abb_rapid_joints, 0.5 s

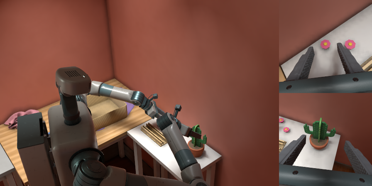R joints 66 13 -67 119 -146 93 57, 614 98 233, 62 37 -69, 51 -86 0, 100. L joints 21 70 -38 115 -138 46 37, 620 436 57, 68 -12 -72, -17 -99 0, 61. Torso joints 702. Base. Camera 51 -1132 1372, 21 81 -55, 96 -28 -6
T_ROB_R: MoveAbsJ [65.9,13.1,-67.1,119.3,-145.9,92.7,56.7], vmax, fine, tool0;
T_ROB_R: g_MoveTo 100.1;
T_ROB_L: MoveAbsJ [21.5,70.4,-38.4,114.7,-138.1,46.0,37.4], vmax, fine, tool0;
T_ROB_L: g_MoveTo 60.5;
Set_torso [701.7];
Set_base [0.0,0.0,0.0];

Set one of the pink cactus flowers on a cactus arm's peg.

T_ROB_R: MoveAbsJ [69.6,18.3,-61.9,130.2,-137.3,100.2,59.9], vmax, fine, tool0;
T_ROB_L: MoveAbsJ [21.4,70.1,-38.2,114.9,-139.0,46.4,38.1], vmax, fine, tool0;
Set_torso [700.2];
Set_base [-0.1,-0.1,0.0];
